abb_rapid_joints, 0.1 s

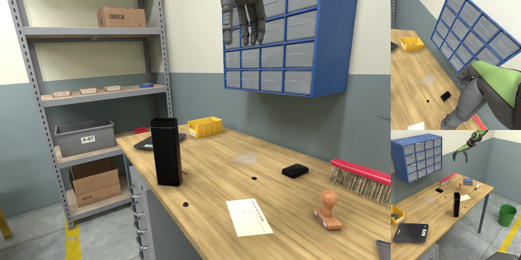R joints -52 142 93 -3 142, 593 -372 395, 1 0 -100, 100 0 1, 87, tips 15 -4 124, 21 97 125, 4 99 125, -13 99 122. Torso joints 881. Camera 105 -591 352, 78 56 -28, 57 -82 -7
MoveAbsJ [-52.1,142.2,92.7,-2.6,142.3], vmax, fine, tool0;
g_MoveTo 87.0;
Set_thumb [15.1,-4.4,124.2];
Set_index [21.0,96.7,125.4];
Set_middle [4.0,98.5,125.3];
Set_ring [-12.5,98.6,121.7];
Set_torso [881.4];

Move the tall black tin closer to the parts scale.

MoveAbsJ [-47.3,134.5,101.4,-10.3,133.9], vmax, fine, tool0;
g_MoveTo 71.8;
Set_thumb [15.1,1.6,124.2];
Set_index [21.0,91.7,125.4];
Set_middle [4.0,87.5,125.3];
Set_ring [-12.5,88.6,121.7];
